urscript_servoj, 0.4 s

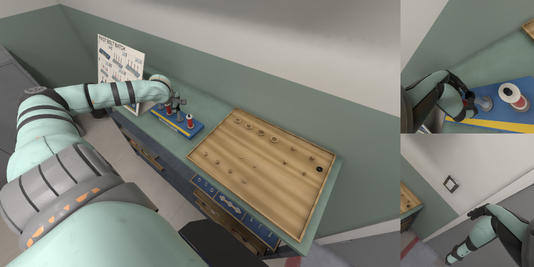R joints 104 99 -51 105 140 -118 75, 405 -351 507, 0 0 -100, 100 0 0, 81, tips 13 -10 103, 18 89 104, 3 90 105. L joints 5 85 -16 109 64 -70 89, 429 500 89, -1 0 -100, -83 -55 1, 7, tips 15 -25 91, 15 -51 92, 6 -37 62. Torso joints 276. Base. Head 40 47. Camera 99 52 579, 45 44 -78, 64 -76 -6
servoj([1.8195, 1.7248, -0.8931, 1.8325, 2.4456, -2.0565, 1.3090]) # right
rq_move(0) # right
set_thumb([0.013, -0.010, 0.103]) # right
set_index([0.018, 0.089, 0.104]) # right
set_middle([0.003, 0.090, 0.105]) # right
servoj([0.0878, 1.4814, -0.2749, 1.9100, 1.1093, -1.2232, 1.5618]) # left
rq_move(234) # left
set_thumb([0.015, -0.025, 0.091]) # left
set_index([0.015, -0.051, 0.092]) # left
set_middle([0.006, -0.037, 0.062]) # left
set_torso([0.276])
set_base([0.000, 0.000, 0.0000])
set_head([0.7015, 0.8192])

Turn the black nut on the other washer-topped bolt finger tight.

servoj([1.8202, 1.7247, -0.8931, 1.8330, 2.4460, -2.0571, 1.3100]) # right
servoj([0.0514, 1.5070, -0.2605, 1.8934, 1.1214, -1.0904, 1.3910]) # left
rq_move(255) # left
set_thumb([0.017, -0.043, 0.082]) # left
set_index([0.018, -0.036, 0.082]) # left
set_middle([0.006, -0.037, 0.057]) # left
set_base([0.000, 0.000, 0.0001])
